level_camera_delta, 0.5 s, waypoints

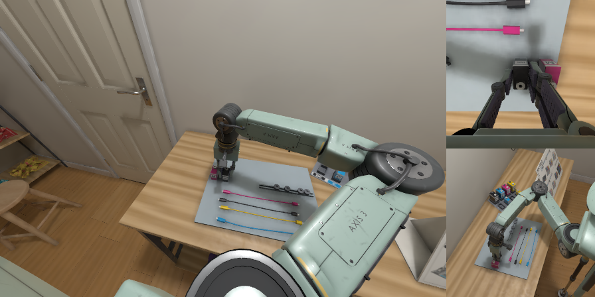R 13 474 374, -1 100 0, -98 0 19, 27. Base. Head 19 43. Camera 524, 0 68 73, 100 0 0

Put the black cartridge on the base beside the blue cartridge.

R500500500500500500488 B500500500
